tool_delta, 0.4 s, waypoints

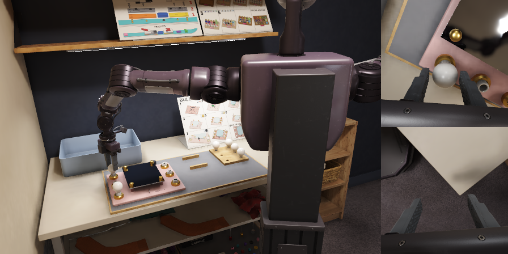R 565 537 1265, 0 100 0, 28 0 96, 69. L -375 595 1184, 0 100 0, 71 0 -70, 46. Base. Camera 1459, -1 34 94, 100 4 0

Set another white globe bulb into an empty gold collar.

R499500500500501500500 L539513439500500480500 B500500500
